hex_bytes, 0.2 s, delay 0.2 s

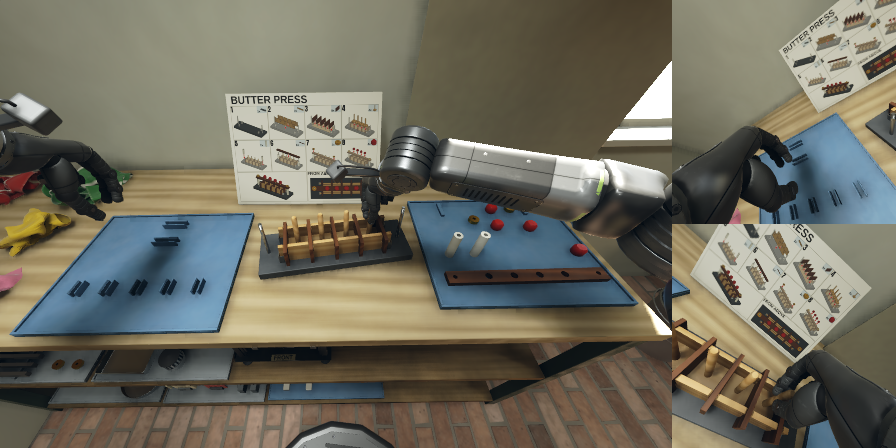R 72 389 406, -2 100 -4, -9 4 100, 4, tips 15 34 125, 24 52 125, 7 55 126, -10 41 60, -21 40 55. L -376 259 302, 0 100 0, 16 0 -99, 26, tips 15 -26 124, 24 -67 126, 7 -68 125, -10 -40 66, -21 -39 60. Base. Head 6 37. Camera 497, -1 72 70, 100 1 0

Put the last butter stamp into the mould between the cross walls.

7FA7FE804800800800EBF8027E580280282080280180F802800800800800800800800800800800800800B9F800800800800800800800800800800800800800800800800800800800800
